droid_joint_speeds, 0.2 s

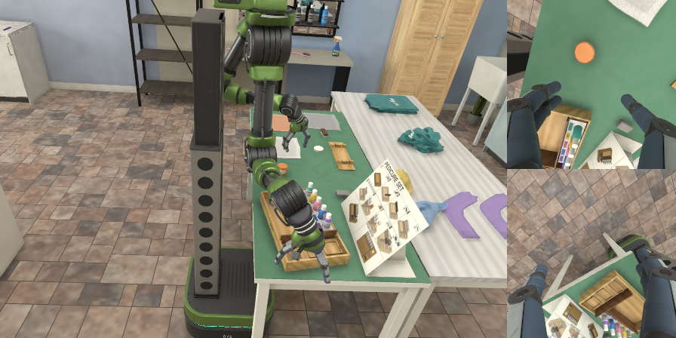R joints 80 0 111 31 -85 132, 207 -620 1076, 0 0 -100, -88 47 0, 126, tips 0 -75 146, 12 74 147, -12 74 147. L joints -18 -36 127 -28 -62 -131, 285 199 1003, -1 -1 -100, 92 40 -1, 87, tips 0 53 145, 12 -52 146, -12 -52 147. Torso joints 845. Base. Camera 10 -1308 1866, 4 83 -56, 100 -1 7

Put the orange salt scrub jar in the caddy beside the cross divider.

[0.00, 0.00, 0.00, 0.00, 0.00, 0.00, 0.00, 0.000, 0.000, 0.000, 0.000, 0.000, 0.000, 0.000, 0.000, 0.000, 0.30, -0.30, 0.14, 0.00, 0.22, -0.04, 0.31, 0.000, 0.000, 0.000, 0.000, 0.000, 0.000, 0.000, 0.000, 0.000, 0.000, 0.000, 0.000, 0.00]
